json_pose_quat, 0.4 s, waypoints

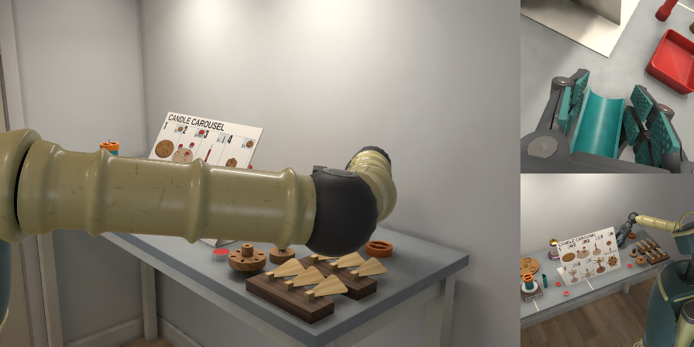R 854 36 898, -25 66 -71, 93 36 1, 56. Camera 117 -923 1317, 52 82 -24, 85 -53 0
{"arm": {"position": [0.854, 0.036, 0.898], "rotation": [0.312, -0.521, -0.764, -0.217], "gripper": 0.056}}

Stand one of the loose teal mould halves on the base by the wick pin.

{"arm": {"position": [0.852, 0.039, 0.900], "rotation": [0.313, -0.521, -0.764, -0.217], "gripper": 0.041}}
